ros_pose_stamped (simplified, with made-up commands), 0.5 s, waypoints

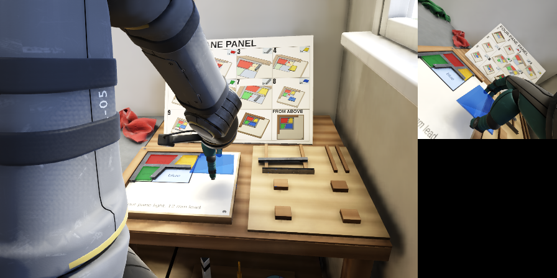R 468 -33 950, 18 6 -98, 98 2 18, 53, tips 12 5 104, 20 71 105, 5 71 105. Base. Camera -72 -123 1269, 88 16 -44, 14 -99 -7
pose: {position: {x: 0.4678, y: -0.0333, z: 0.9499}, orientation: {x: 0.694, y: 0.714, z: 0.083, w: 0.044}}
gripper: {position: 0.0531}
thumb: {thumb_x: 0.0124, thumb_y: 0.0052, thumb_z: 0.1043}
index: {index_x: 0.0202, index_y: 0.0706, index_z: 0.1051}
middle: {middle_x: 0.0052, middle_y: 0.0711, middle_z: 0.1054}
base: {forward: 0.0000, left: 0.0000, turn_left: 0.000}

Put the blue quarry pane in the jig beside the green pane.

pose: {position: {x: 0.4966, y: 0.0509, z: 0.9297}, orientation: {x: 0.707, y: 0.706, z: 0.030, w: 0.008}}
gripper: {position: 0.0382}
thumb: {thumb_x: 0.0125, thumb_y: 0.0111, thumb_z: 0.1044}
index: {index_x: 0.0200, index_y: 0.0676, index_z: 0.1051}
middle: {middle_x: 0.0052, middle_y: 0.0684, middle_z: 0.1052}
base: {forward: -0.0001, left: -0.0001, turn_left: 0.000}
